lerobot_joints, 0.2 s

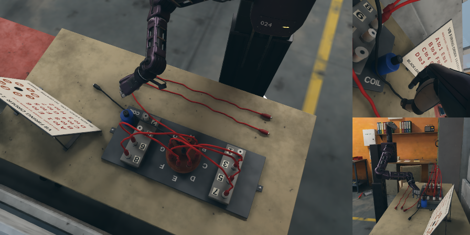R joints -27 50 9 112 3 -75 52, 316 -482 105, -18 -32 -93, 77 -63 7, 13, tips 13 21 104, 12 58 105, 5 36 62, -9 34 56, -18 33 50. Torso joints 790. Base. Camera 854 -160 1178, -40 -10 -91, -22 98 -1
{"j1.pos": -26.5, "j2.pos": 49.7, "j3.pos": 9.0, "j4.pos": 111.9, "j5.pos": 3.0, "j6.pos": -74.9, "j7.pos": 52.4, "grip.pos": 16, "thumb_x.pos": 12.6, "thumb_y.pos": 21.1, "thumb_z.pos": 104.0, "index_x.pos": 12.4, "index_y.pos": 57.6, "index_z.pos": 105.1, "middle_x.pos": 5.5, "middle_y.pos": 36.4, "middle_z.pos": 62.2, "ring_x.pos": -8.5, "ring_y.pos": 33.7, "ring_z.pos": 55.7, "little_x.pos": -17.6, "little_y.pos": 33.1, "little_z.pos": 50.1, "t1.pos": 790.2, "forward.pos": 0.0, "left.pos": 0.0, "turn_left.pos": 0.0}

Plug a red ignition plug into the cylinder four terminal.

{"j1.pos": -23.9, "j2.pos": 48.0, "j3.pos": 5.5, "j4.pos": 110.2, "j5.pos": -2.3, "j6.pos": -80.6, "j7.pos": 49.3, "grip.pos": 17, "thumb_x.pos": 12.5, "thumb_y.pos": 20.9, "thumb_z.pos": 104.0, "index_x.pos": 12.3, "index_y.pos": 57.5, "index_z.pos": 105.1, "middle_x.pos": 5.4, "middle_y.pos": 36.5, "middle_z.pos": 62.4, "ring_x.pos": -8.6, "ring_y.pos": 33.7, "ring_z.pos": 55.6, "little_x.pos": -18.2, "little_y.pos": 33.2, "little_z.pos": 49.6, "t1.pos": 790.6, "forward.pos": 0.0, "left.pos": 0.0, "turn_left.pos": 0.0}
